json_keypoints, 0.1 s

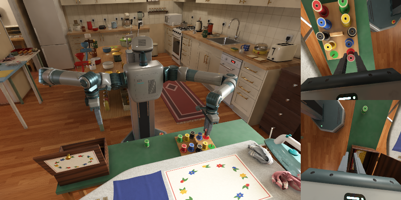R 455 -367 1036, 0 1 -100, 100 1 0, 20. L 562 290 859, 0 0 -100, -99 13 0, 29. Base. Camera 1237 -273 1633, -81 22 -54, 28 96 -3
{"right": {"points": [454.2, -368.0, 1155.9, 434.8, -367.0, 1035.8, 474.5, -366.5, 1036.0]}, "left": {"points": [562.1, 289.8, 978.8, 537.5, 293.4, 858.8, 586.3, 287.1, 858.8]}, "base": [0.0, 0.0, 0.000]}

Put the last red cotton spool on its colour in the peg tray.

{"right": {"points": [454.1, -368.2, 1155.9, 434.7, -367.1, 1035.8, 474.4, -366.6, 1036.0]}, "left": {"points": [561.9, 289.7, 976.1, 539.1, 293.1, 856.2, 584.2, 287.3, 856.1]}}
